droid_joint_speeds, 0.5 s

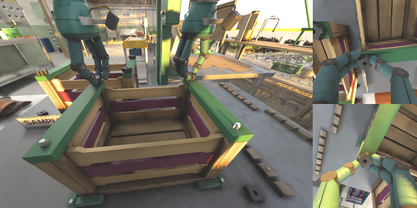R joints 91 32 -66 80 -97 93 112, 509 -28 190, 0 1 -100, -69 73 0, 20, tips 0 -19 145, 12 20 147, -12 17 146. L joints 98 71 -89 114 -84 74 -112, 428 219 190, 0 0 -100, -99 -12 0, 20, tips 0 18 145, 12 -17 146, -12 -21 147. Torso joints 471. Base. Head 10 36. Camera 193 15 296, 79 14 -59, 18 -98 0

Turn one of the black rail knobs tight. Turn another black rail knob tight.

[-0.05, 0.01, 0.06, 0.01, -0.04, 0.03, 1.68, 0.85, 0.000, 0.000, 0.000, 0.000, 0.000, 0.000, 0.000, 0.000, 0.000, -0.06, 0.02, 0.05, 0.04, -0.04, 0.03, -1.70, 0.96, 0.000, -0.003, 0.000, 0.000, 0.000, 0.000, 0.000, 0.000, 0.000, 0.002, 0.000, 0.000, 0.000, 0.00, 0.00]
